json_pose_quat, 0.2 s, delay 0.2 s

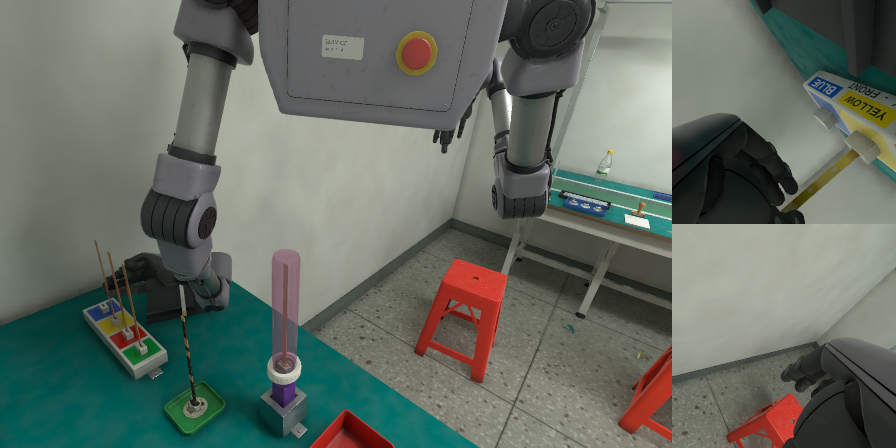R 479 -200 415, 0 0 -100, 100 0 0, 96, tips 15 -12 123, 26 105 124, 5 106 125, -16 106 122, -40 102 103. L 23 520 119, -80 60 1, -60 -80 10, 13, tips 15 -33 124, 22 -61 125, 5 -60 125, -12 -43 57, -28 -40 51. Base. Camera -568 -18 643, 89 8 -44, 13 -99 8
{"right": {"position": [0.479, -0.200, 0.415], "rotation": [0.001, -0.707, -0.708, -0.001], "gripper": 0.096, "thumb": [0.015, -0.012, 0.123], "index": [0.026, 0.105, 0.124], "middle": [0.005, 0.106, 0.125], "ring": [-0.016, 0.106, 0.122], "little": [-0.040, 0.102, 0.103]}, "left": {"position": [0.023, 0.520, 0.119], "rotation": [0.189, -0.657, 0.257, 0.684], "gripper": 0.013, "thumb": [0.015, -0.033, 0.124], "index": [0.022, -0.061, 0.125], "middle": [0.005, -0.060, 0.125], "ring": [-0.012, -0.043, 0.057], "little": [-0.028, -0.040, 0.051]}, "base": [0.000, 0.000, 0.000]}

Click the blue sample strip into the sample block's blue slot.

{"left": {"position": [0.052, 0.499, 0.121], "rotation": [0.140, -0.685, 0.286, 0.655], "gripper": 0.014, "thumb": [0.015, -0.032, 0.125], "index": [0.021, -0.062, 0.125], "middle": [0.005, -0.061, 0.125], "ring": [-0.012, -0.041, 0.064], "little": [-0.027, -0.037, 0.059]}}
